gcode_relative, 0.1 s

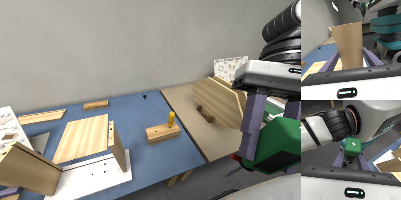R 156 -242 375, -54 46 -70, 64 77 1, 42. L 376 332 174, -3 -99 -15, -100 3 -1, 95. Base. Camera 149 -28 566, 74 -23 -64, -30 -95 0

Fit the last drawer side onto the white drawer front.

T1 G91 G1 X0.0 Y0.0 Z0.0 A0.0 B0.0 C0.0 S31.7
T2 G91 G1 X0.4 Y-0.3 Z3.7 A0.0 B0.0 C0.0 S84.6
